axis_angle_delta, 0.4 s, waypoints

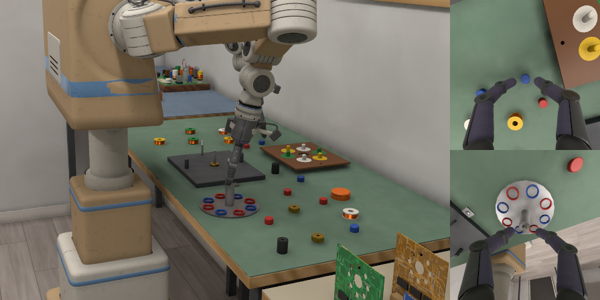R 234 -253 79, -18 11 -98, -50 -86 0, 35, tips 0 -26 146, 0 26 147. L 544 189 44, 25 -6 -97, -26 -96 0, 30, tips 0 24 146, 0 -23 147. Base. Camera -310 -1436 543, 39 87 -30, 92 -40 3

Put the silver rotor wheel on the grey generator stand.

right position: 0.0 0.1 -2.5; gripper: 2.4; thumb: 0.0 0.7 0.0; index: 0.0 -0.7 0.0
left position: 0.0 0.0 -2.4; gripper: 2.0; thumb: 0.0 -0.6 0.0; index: 0.0 0.7 0.0
base: 0.0 0.0 0.0
